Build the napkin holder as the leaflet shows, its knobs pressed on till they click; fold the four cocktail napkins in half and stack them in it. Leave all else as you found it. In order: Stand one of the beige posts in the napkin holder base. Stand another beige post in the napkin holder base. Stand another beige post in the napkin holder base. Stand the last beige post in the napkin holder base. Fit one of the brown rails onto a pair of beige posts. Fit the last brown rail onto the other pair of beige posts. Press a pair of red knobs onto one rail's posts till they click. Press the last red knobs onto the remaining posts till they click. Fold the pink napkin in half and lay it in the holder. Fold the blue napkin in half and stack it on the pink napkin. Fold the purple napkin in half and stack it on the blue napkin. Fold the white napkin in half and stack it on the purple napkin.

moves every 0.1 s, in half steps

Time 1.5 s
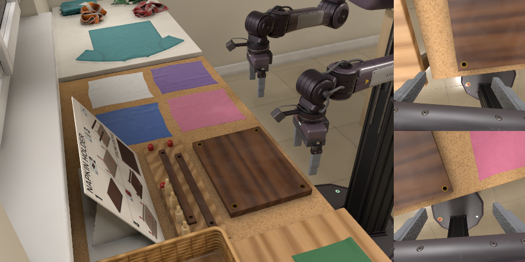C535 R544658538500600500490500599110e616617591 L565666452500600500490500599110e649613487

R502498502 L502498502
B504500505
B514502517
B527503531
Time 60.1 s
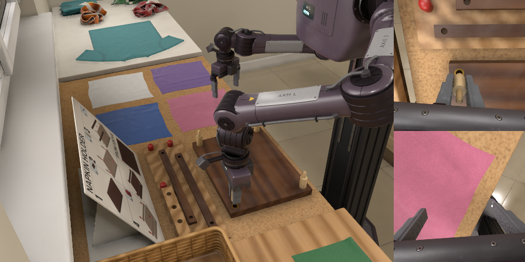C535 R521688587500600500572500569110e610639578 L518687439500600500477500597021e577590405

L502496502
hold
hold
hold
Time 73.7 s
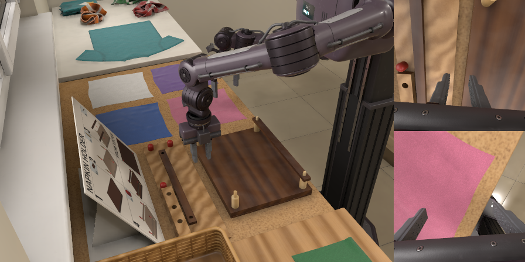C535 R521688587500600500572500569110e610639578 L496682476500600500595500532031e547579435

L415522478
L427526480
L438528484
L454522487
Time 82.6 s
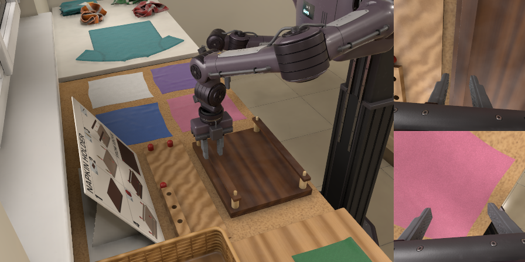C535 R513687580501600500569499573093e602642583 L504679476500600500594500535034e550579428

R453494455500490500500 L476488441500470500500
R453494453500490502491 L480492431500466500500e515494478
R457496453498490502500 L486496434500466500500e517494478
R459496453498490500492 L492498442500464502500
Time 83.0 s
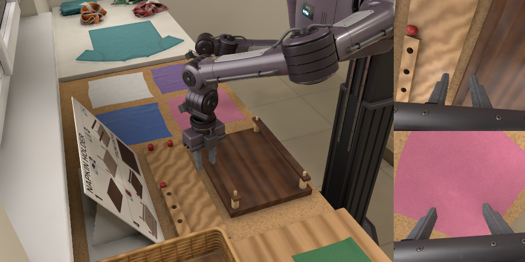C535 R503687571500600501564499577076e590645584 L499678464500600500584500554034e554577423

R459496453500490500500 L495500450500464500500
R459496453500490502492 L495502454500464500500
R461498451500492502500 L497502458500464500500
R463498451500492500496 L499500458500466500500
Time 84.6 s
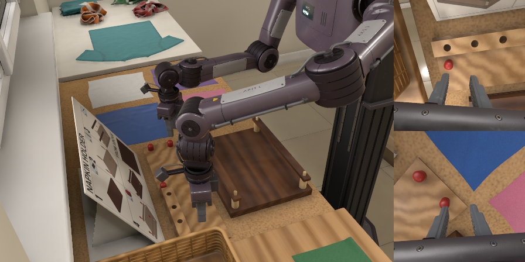C535 R472690523501600500533499594035e552641563 L495683423500600500490500600034e563585415

R491504468498494502500 L497534472500482500500
R495502482498496500500 L499524482498486500500
R498500492 L500512492
hold
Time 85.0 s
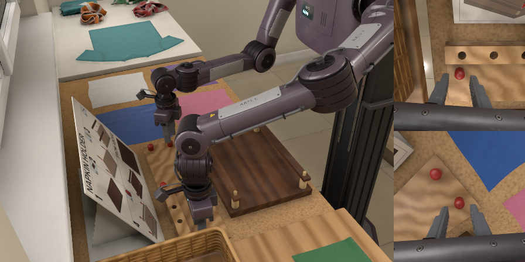C535 R470691516501600500528500596035e549639560 L494691417500600500477500597034e561589417

hold
hold
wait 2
L502496504
R502500504
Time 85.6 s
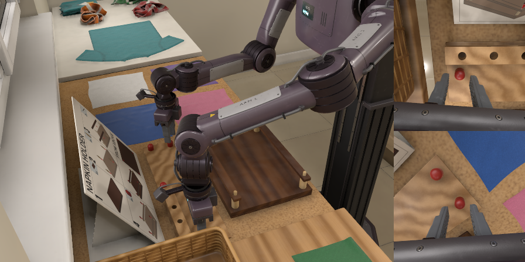C535 R470691516501600500528500596035e549640560 L494691416500600500477500597034e561588417

L504496504
R500498504
hold
hold
R502504502 L502504502
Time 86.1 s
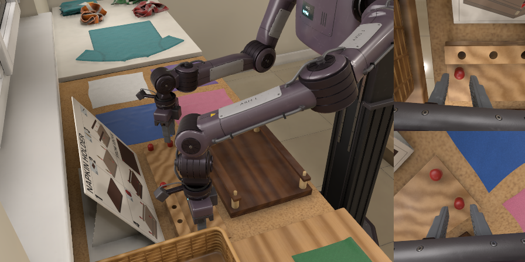C535 R470691516501600500528500596035e549640560 L494690417500600500477500597034e561588417

R500508502 L502508502
R500514504 L502516502
R500520504 L502520502
R500524502 L504522504
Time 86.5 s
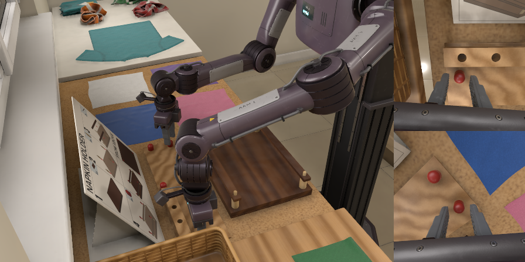C535 R469694517501600500528500596035e549639560 L494694417500600500477500597034e560591419

R500520502 L504520502
R502514502 L502518502
R502510502 L502512502
hold
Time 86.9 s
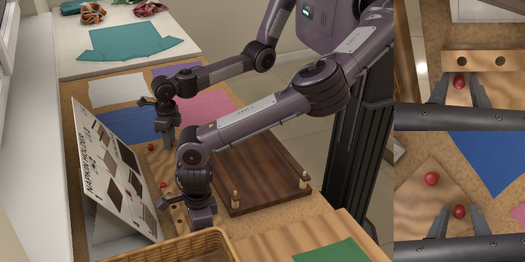C535 R469698516501600500528500596035e549639559 L494699417500600500477500597034e559593421

hold
R502498502500500500465 L504496502500500500466
hold
hold
L502498502
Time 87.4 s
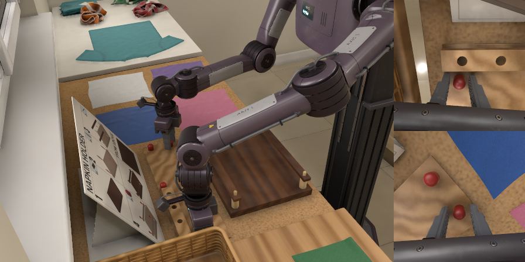C535 R469698516501600500528500596035e549639559 L494699417500600500477500597031e559593421

hold
hold
hold
hold
R502486502 L504482502
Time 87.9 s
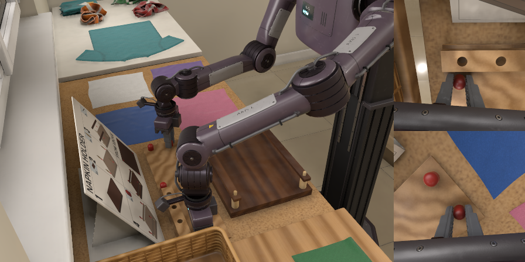C535 R469698517501600500528500596019e549639559 L494699417500600500477500597019e559593421

R504470502 L506464504
R508454504 L510446506
R514442504 L518434511e515462472
R530432505 L535426521
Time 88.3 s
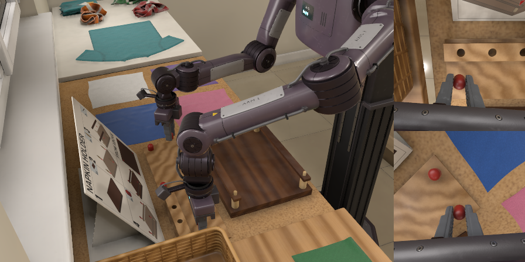C535 R470689517500600500528500596019e550640561 L496688418500600500477500597019e563587415

R548432509 L557430532500502500500
R564448512 L563450534500514500500
R572466512 L561472534502528500500
R578480514 L559486536502534498500
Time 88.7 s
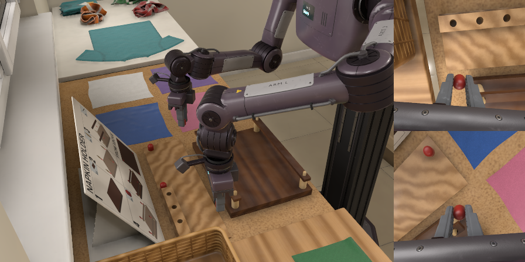C535 R483677519500600500528500596019e557644567 L509677424499600500488500599019e575581405

R584490514500498500500 L561492536500530498500
R586496514500494500500 L569496540500518500500
R586498516500490498500 L579498544500506500500e539494481
R586500516500488498500 L585500548
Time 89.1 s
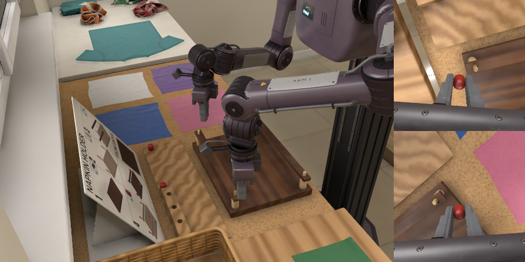C535 R502676521500600500524500597019e569647577 L524676433500600500503500600019e584580400

R584502514500486500500 L587500550
R584502514500486500500 L589500553
R584502514500486498500 L591500553
R584502514500484498500 L589502551
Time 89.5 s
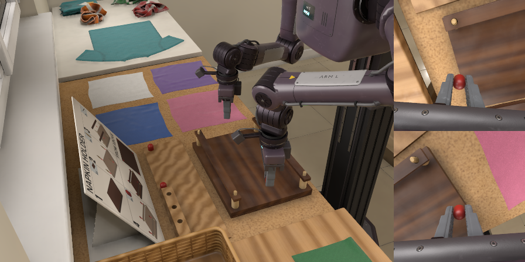C535 R521676524500600500513500599019e581646587 L543676444499600500502500600019e593581397

R582502514500482500500 L585502548
R574502514500480500500 L577502544e516502496
R562502512500480498500 L565502538
R546502509500484498500 L545502529
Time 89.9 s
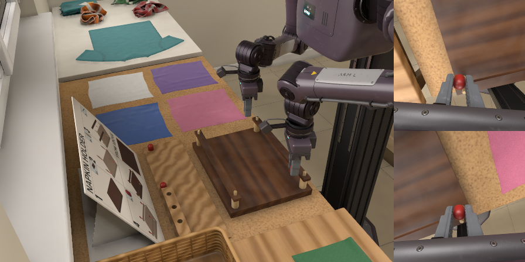C535 R537676527500600500498500600019e588643598 L560677454499600500502500600019e598582396

R530502505500490500500 L531502519
R516500502 L516500510
R506500502500498500500
hold
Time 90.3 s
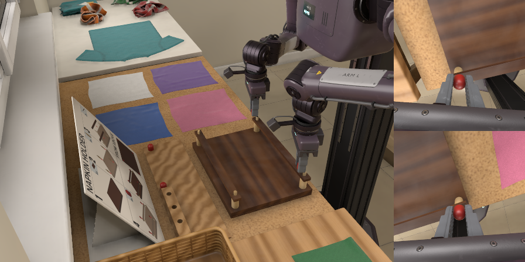C535 R541677527500600500493500600019e589641601 L565677456500600500502500600019e598583396

hold
hold
hold
L502500502
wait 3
R506500502 L506500500
R512504500 L512500500
